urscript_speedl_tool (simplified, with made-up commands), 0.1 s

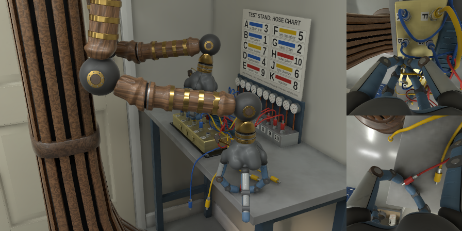R 195 644 940, 0 100 0, 99 0 -10, 17, tips 0 -18 163, 143 0 160, 0 18 162, -146 0 158. L 72 546 1336, -21 98 -7, 36 14 92, 8, tips 0 13 178, 14 0 178, -1 -15 178, -14 0 178. Camera 1485, -1 38 93, 100 3 0

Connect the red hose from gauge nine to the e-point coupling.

right: speedl(in_tool([0.000, 0.000, 0.000, 0.00, 0.00, 0.00]), a=5)
right: rq_move(244)
right: set_thumb([0.000, 0.015, -0.007])
right: set_index([0.000, 0.000, 0.000])
right: set_middle([0.000, 0.000, 0.000])
right: set_ring([0.000, 0.000, 0.000])
left: speedl(in_tool([-0.003, 0.003, 0.019, 0.00, 0.00, 0.00]), a=5)
left: rq_move(255)
left: set_thumb([0.000, 0.000, 0.000])
left: set_index([0.000, 0.000, 0.000])
left: set_middle([0.000, 0.000, 0.000])
left: set_ring([0.000, 0.000, 0.000])
